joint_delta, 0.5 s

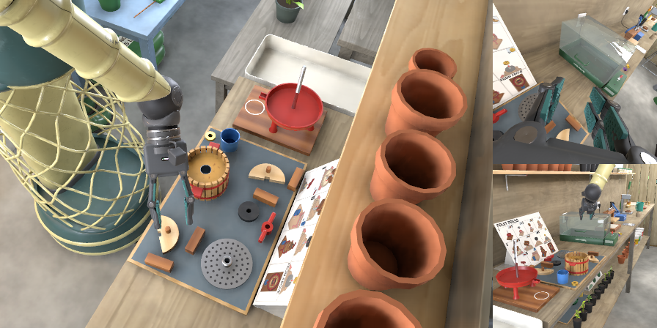R joints 138 13 23 123 -107 -65 -34, 712 -244 276, 50 -58 -65, -75 -66 2, 48. Torso joints 775. Base. Camera 962 -488 1010, -22 49 -84, 86 51 8

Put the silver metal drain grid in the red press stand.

R385524474450191629472499 B500500500
